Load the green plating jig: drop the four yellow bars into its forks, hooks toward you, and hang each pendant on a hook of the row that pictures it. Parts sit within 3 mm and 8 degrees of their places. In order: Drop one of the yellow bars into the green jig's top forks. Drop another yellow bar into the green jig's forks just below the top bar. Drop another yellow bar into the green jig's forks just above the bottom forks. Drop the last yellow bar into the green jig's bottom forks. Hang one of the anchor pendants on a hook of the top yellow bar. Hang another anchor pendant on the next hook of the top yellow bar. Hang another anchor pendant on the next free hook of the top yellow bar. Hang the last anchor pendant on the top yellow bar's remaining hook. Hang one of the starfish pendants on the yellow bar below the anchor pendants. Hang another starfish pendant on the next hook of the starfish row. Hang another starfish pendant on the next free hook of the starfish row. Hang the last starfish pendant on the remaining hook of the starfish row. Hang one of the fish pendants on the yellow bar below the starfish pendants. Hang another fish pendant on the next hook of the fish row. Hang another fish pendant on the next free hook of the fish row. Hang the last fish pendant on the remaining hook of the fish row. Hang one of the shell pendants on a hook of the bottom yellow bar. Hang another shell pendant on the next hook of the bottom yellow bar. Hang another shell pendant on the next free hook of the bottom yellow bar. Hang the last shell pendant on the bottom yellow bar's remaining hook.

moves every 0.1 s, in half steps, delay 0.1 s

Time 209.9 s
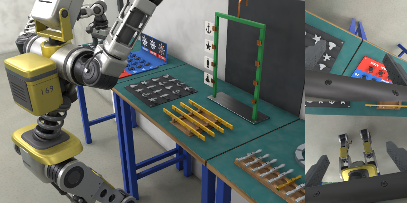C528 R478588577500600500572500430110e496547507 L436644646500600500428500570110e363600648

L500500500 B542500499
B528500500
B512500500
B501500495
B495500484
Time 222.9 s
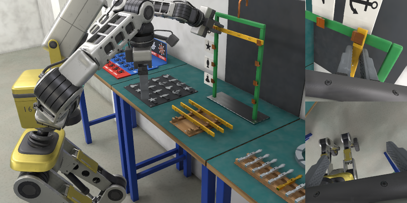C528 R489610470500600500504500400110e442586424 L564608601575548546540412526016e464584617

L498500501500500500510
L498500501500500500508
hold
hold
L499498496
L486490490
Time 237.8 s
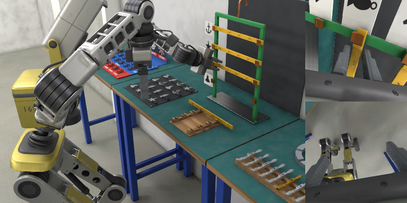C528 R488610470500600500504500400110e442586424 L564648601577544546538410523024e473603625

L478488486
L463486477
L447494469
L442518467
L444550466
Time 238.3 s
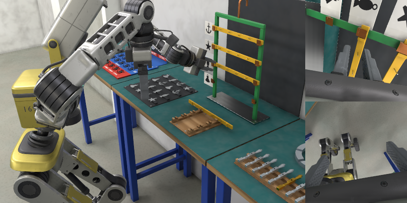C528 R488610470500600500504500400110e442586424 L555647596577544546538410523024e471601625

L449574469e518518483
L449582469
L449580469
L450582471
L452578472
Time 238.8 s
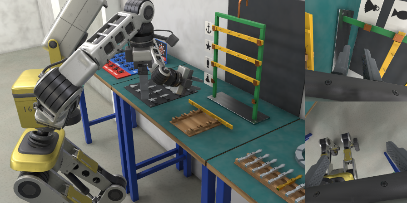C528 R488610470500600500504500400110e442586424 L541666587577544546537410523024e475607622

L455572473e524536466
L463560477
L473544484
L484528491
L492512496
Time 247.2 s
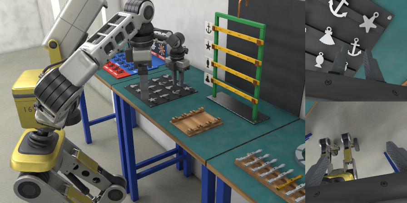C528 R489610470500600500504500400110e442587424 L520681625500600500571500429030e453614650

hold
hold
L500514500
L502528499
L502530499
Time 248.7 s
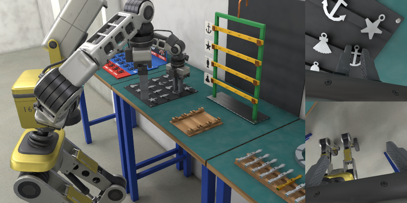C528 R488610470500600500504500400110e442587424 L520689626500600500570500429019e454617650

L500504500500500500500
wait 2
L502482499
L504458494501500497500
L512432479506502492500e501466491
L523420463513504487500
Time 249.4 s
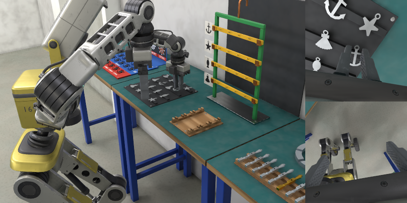C528 R489610470500600500504500400110e442587424 L521683625502600500570499429019e454616650

L534422446519506481500
L541430435521506476500
L545432432521506474500
L546432431521508474500e531452447
L546432431521508474500
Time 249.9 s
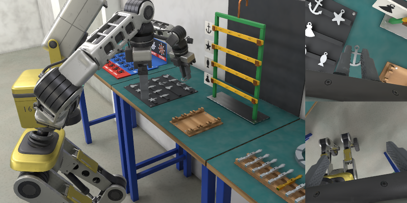C528 R488610470500600500504500400110e442586424 L531663609522596517566499425019e459605642

L548432431523506473500
L549432433523506473500
L549430433523508473500
L551430432521508474500e523464425
L553430433521506474500e519468420
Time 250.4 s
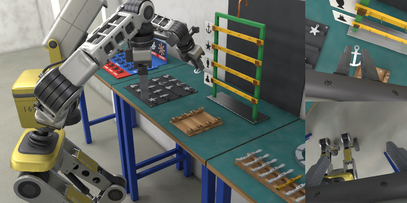C528 R488610470500600500504500400110e442586424 L544645591545583534560500420019e467594625

L554430435523508473500e517474420
L554430435523508473500e515482421
L555428437521508474500e514488417
L557428438521508474500e512494416
L559426438522506471500
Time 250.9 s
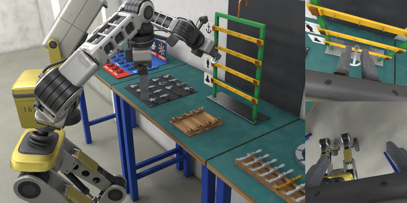C528 R488610470500600500504500400110e442586424 L558626573565562545555502417019e472588603

L559428438522506471500
L558434440521508474500
L557442449519508476500
L549460469515504482500
L538482487509502490500
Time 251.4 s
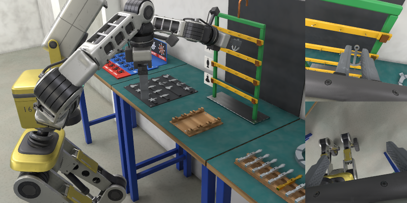C528 R488610470500600500504500400110e442586424 L574608558579536550551506414019e475592579

L522494497504502494500
L508498499501502497500
hold
hold
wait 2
L509504508
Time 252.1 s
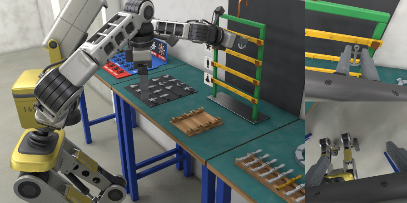C528 R488610470500600500504500400110e442587424 L578607557581532550551507414019e476596574

L518508515
L520510514
L517508511
L515508508503500497500
L513506506506500492500
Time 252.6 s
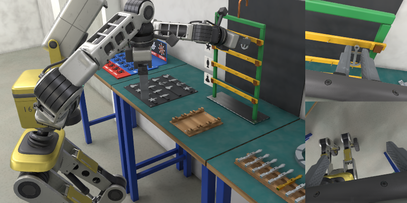C528 R488610470500600500504500400110e442587424 L581608560581532550551507414019e478599573

L510506505508500487500e509510514
L508504506509500484500e511514520
L508504506508500485500e509512514
L505504503506500487500e505510509
L503502501504500492500
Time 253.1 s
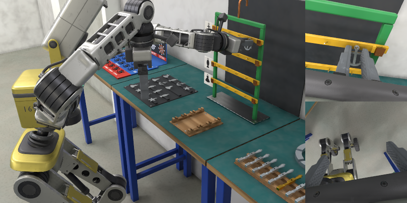C528 R489610470500600500504500400110e442586424 L584610562584518552551507415019e480603576

hold
hold
L500500500
L500500500500500500510
L500500500500500500508
hold
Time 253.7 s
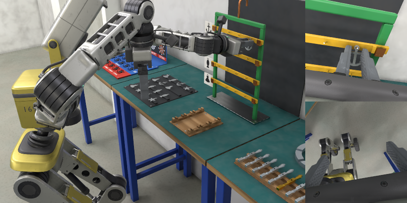C528 R488610470500600500504500400110e442586424 L584610562584515552552506415019e480603576

hold
L497500499
L482496491
L465496484501500502500
L446512497495500510500
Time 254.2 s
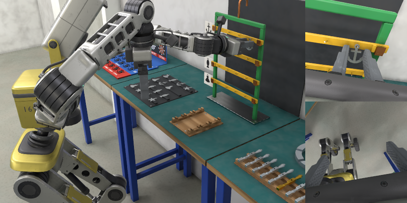C528 R489610470500600500504500400110e442586424 L582610561584515552552507415027e480600578

L436534522490502520500
L435550552486504528500
L439562569483504531500e481474606
L444568576482502534500
L444570576482504536500
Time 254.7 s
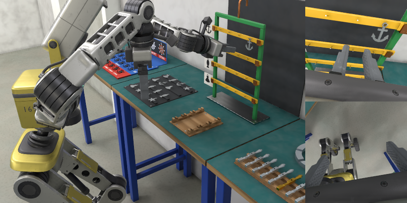C528 R488610470500600500504500400110e442587424 L567619569581535548548508413027e476593597

L443570574482504536500
L441568575482504536500
L441566575482504536500
L441566575482504536500e463520582
L440566573484504535500
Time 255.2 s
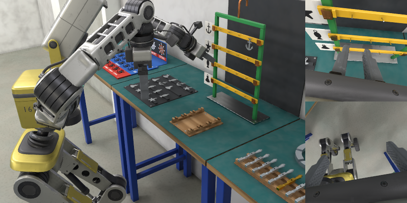C528 R488610470500600500504500400110e442587424 L552637589567565536542508410027e469596624

L440564573484504535500
L438564574482502536500
L438564574484502535500
L440564573484504535500
L443562574484504535500
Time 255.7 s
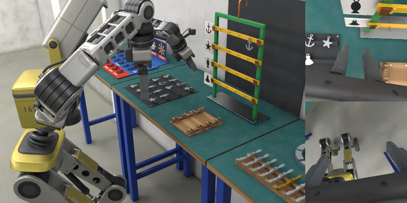C528 R488610470500600500504500400110e442587424 L535654609543587523537506407027e457604643

L445562576482504536500e457534542
L449560579484504533500e465532533
L461558583484504533500e476530523
L476554586486504532503e493528511
L509544582489502525500e521520493
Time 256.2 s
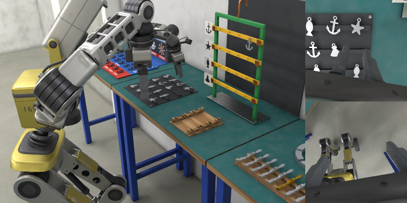C528 R488610470500600500504500400110e442586424 L521671629514599507531502405027e447614654

L535534573492502515500e541512478
L536530549496502508500
L524528528
L512516511503500501500
L505506503
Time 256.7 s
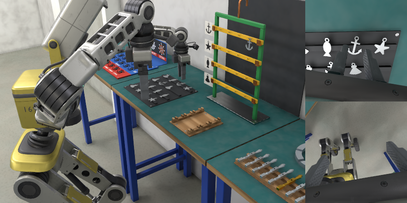C528 R489610470500600500504500400110e442587424 L526681645500600500529500404030e455618650

hold
hold
L502512499499500498500
L502524499
L500528500
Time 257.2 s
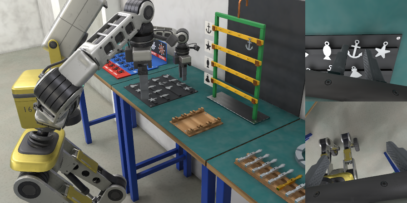C528 R488610470500600500504500400110e442587424 L527683646500600500530500404030e456620650

L500524500
L500520500
L500516500
L500510500
hold
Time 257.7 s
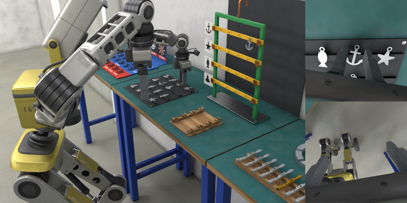C528 R488610470500600500504500400110e442587424 L527689646500600500530500404030e456621650

hold
L500500500498500501483
hold
L500500500500500500500
hold
L500488500
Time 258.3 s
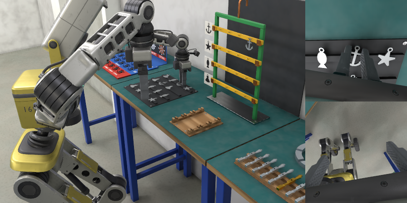C528 R488610470500600500504500400110e442587424 L527689646500600499530499405019e456622650

L499466498
L496444482503500495500
L488432460505498490500e470464512
L487430437507496483500
L490434421509494478500
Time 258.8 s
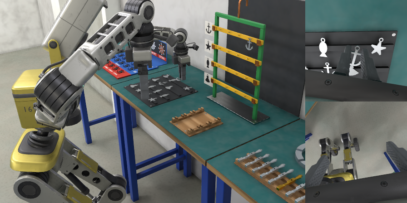C528 R489610470500600500504500400110e442586424 L526679642504600501530500405019e453617651

L498438414513494475500
L511438414512496473500
L522434416511496471500
L532432420513494470500e525456468
L539430423515494470500e532452457
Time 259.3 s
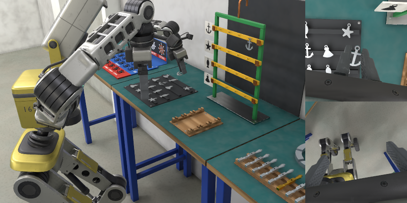C528 R488610470500600500504500400110e442586424 L527661620528595513535502406019e450609650

L545428428514494468500e536454450
L550428430512494468500e536458445
L553428433512494468500
L556428435514494468500
L557426436514494468500
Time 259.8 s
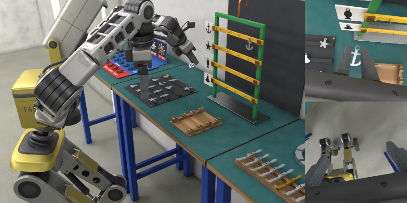C528 R488610470500600500504500400110e442586424 L540642600552581527541504409019e460597637

L556426435512494468500
L556426435512494468500
L556426435514494468500e527472413
L556424435514494468500e522476410
L555426437515496470500e522484408
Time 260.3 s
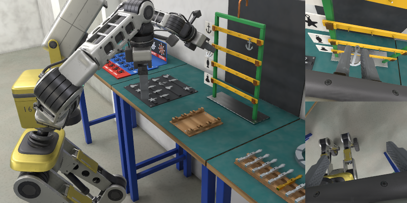C528 R489610470500600500504500400110e442586424 L555622583571559540548502412019e469589616

L556432441513496470500
L552446455511496475500
L542468475509496482500
L529488492505498490500
hold
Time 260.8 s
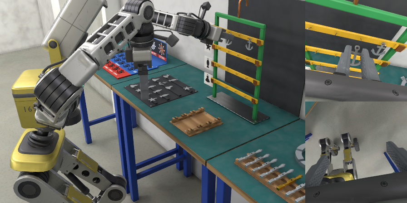C528 R488610470500600500504500400110e442586424 L569606569580536548552500415019e474589594

L503500501
L500500500
hold
L505502503
L515506508
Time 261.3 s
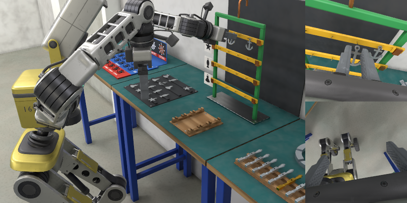C528 R488610470500600500504500400110e442586424 L570606569580534549552500415019e475590593

L520510510497500499500
L520510510
L516508509501500497500
L513508508504500494500
L511506507507500489500
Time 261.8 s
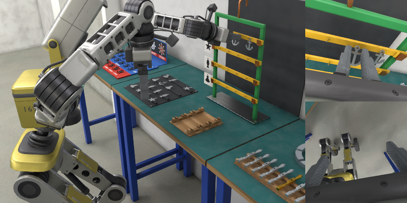C528 R488610470500600500504500400110e442586424 L575608572581533549552499415019e476592593

L510504505509500484500
L508504506509500482500
L507504502508500485500
L505502503506500492500
L502502499503500497500
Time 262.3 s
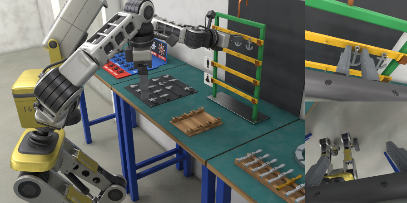C528 R488610470500600500504500400110e442586424 L577609573584519551552498415019e477594593

hold
hold
hold
L500500500500500500510
L500500500500500500508
hold
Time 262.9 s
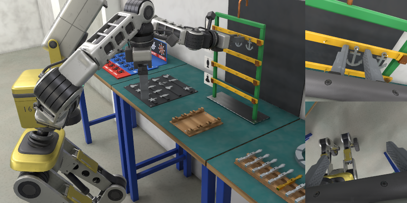C528 R488610470500600500504500400110e442586424 L578610573584517551552498415028e478594593

hold
L490498495
L472494486
L451502487497500505500e482472515
L430520500492502513500e475466538
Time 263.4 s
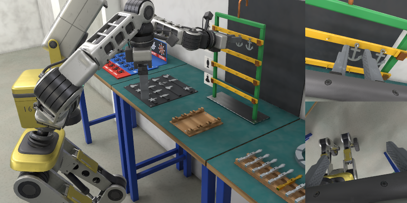C528 R489610470500600500504500400110e442586424 L572609571584519551552499414027e476591595

L420542521489502523500e473474564
L421560540485504530500e472484579
L424568549484504535500
L422570552482504536500
L422572550483504537500
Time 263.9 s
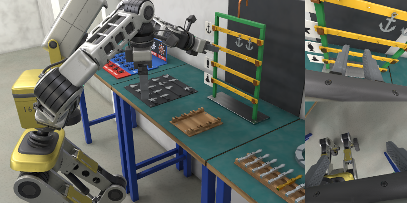C528 R488610470500600500504500400110e442587424 L553622579578543545549501413027e469587611

L422572552483504537500
L421570552482504536500
L420568550482502536500
L420570550482502536500e457528572
L420570550483504537500e454532569
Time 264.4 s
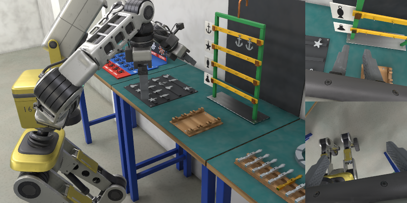C528 R488610470500600500504500400110e442587424 L532641593561572533545502411027e460593633

L418568551483504537500e451538567
L417566549482504536500
L417568549482504536500
L417566549484504535500
L419564549484504535503
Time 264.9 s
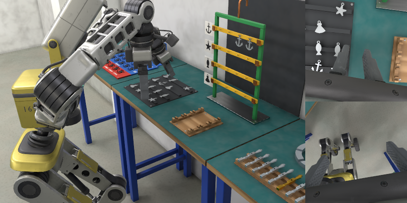C528 R488610470500600500504500400110e442586424 L510659606535592517541502409027e446604651

L419564549484504535500
L419564549484504535500
L422564545484504533500
L438556536487502525500
L463546521493500517500
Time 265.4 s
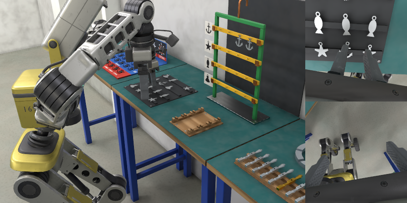C528 R488610470500600500504500400110e442586424 L488676618506600502537500407030e430619661

L480532511497500510500
hold
hold
L502500499
hold
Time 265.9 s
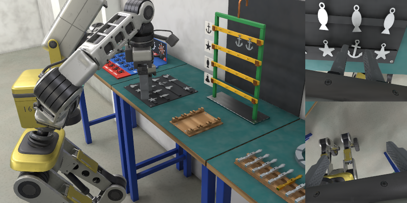C528 R488610470500600500504500400110e442586424 L485682621500600500537500407030e426623663

L500508500
L500518500
L500526500
L500526500
L500522500502500499500
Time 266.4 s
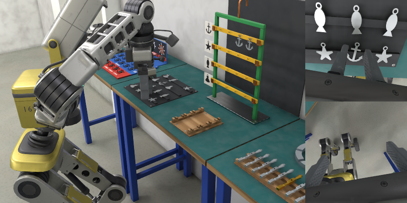C528 R488610470500600500504500400110e442586424 L485686621500600500537500407030e426624663

L500518500
L499514498
hold
hold
L500502500500500500484
hold
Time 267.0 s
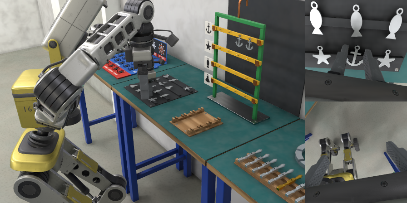C528 R488610470500600500504500400110e442586424 L485689620500600501537500407030e427624663

hold
hold
L500498500
L502478499
L509452497501500497500
L527428487505498490500
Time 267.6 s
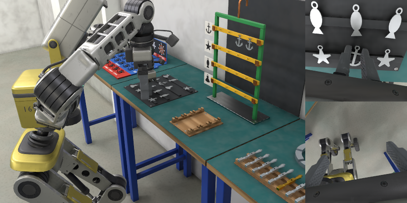C528 R489610470500600500504500400110e442586424 L485687620500600501537500407019e427624663

L549418475509498482500
L566418465513496475500
L575422460515496470500e555444471
L580426456516496467500e557438464
L581426458516496467500
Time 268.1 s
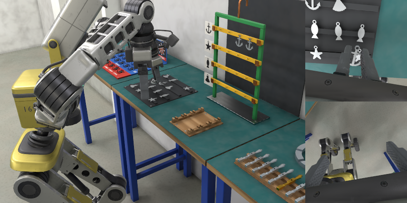C528 R489610470500600500504500400110e442586424 L498667613518598510540502408019e437614658

L580424456516496465500
L581424458516496465500
L581424458516496467500
L580424456516496467500
L580422456516496467500e542454437
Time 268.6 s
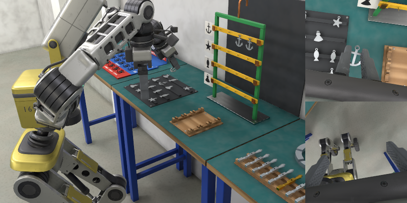C528 R488610470500600500504500400110e442586424 L520646602546585525544503410019e452600646

L578422457516496465500e536456433
L578420457518496464500
L576422457518498466500
L576420457516498467500
L576422457516496467500
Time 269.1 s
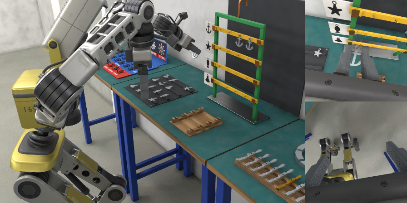C528 R488610470500600500504500400110e442587424 L543623589569560540548503413019e464589623

L577426459516496467500
L574434464515496470500e526490428
L561456479509498478500e518496447
L544478493506500487500
L524494502504500494500
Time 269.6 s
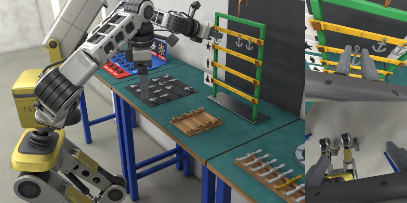C528 R489610470500600500504500400110e442586424 L560607580579537548552500414019e470586608

L507498502501500497500
L500500500
hold
hold
hold
L509504508497500503500
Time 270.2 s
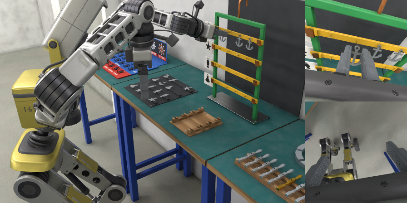C528 R488610470500600500504500400110e442586424 L564606580581534549552500414019e471587607

L515506514494500506500
L518506515496500506500
L517506511
L515508508501500497500
L515508508504500492500
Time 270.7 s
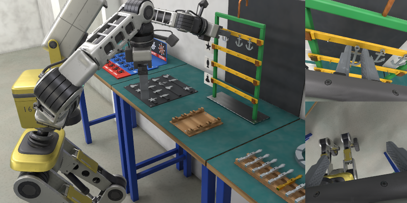C528 R488610470500600500504500400110e442586424 L567608583579538548552500414019e472589607

L511506507508500487500
L508504506509500484500
L508504504509500484500
L505504503508500487500
L503502501
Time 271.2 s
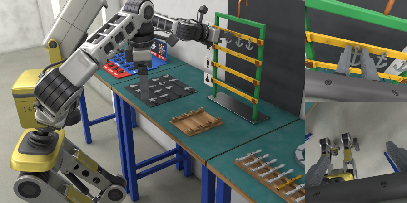C528 R488610470500600500504500400110e442586424 L570609585583524550552499414019e473591608

L500500500501500497500
hold
hold
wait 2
L501500502500500500510
L501500502500500500508
